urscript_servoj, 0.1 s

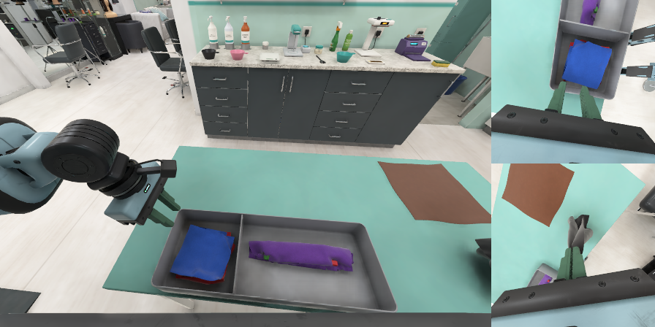R joints 78 115 -43 105 -73 92 47, 297 -609 1110, 13 -1 -99, -75 -65 -9, 2. L joints 109 58 -83 132 94 -77 -24, 374 171 978, 2 -29 -96, -99 13 -6, 28. Torso joints 434. Base. Head 0 46. Camera 179 0 1346, 70 0 -72, 0 -100 0
servoj([1.3576, 2.0029, -0.7506, 1.8260, -1.2742, 1.6047, 0.8138]) # right
rq_move(250) # right
servoj([1.9064, 1.0078, -1.4536, 2.3082, 1.6354, -1.3508, -0.4171]) # left
rq_move(190) # left
set_torso([0.434])
set_base([0.000, 0.000, 0.0000])
set_head([-0.0007, 0.8007])

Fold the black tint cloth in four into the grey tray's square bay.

servoj([1.3324, 1.9203, -0.5977, 1.8562, -1.2846, 1.6787, 0.8314]) # right
rq_move(248) # right
servoj([1.9010, 1.0078, -1.4421, 2.2658, 1.6572, -1.3418, -0.4693]) # left
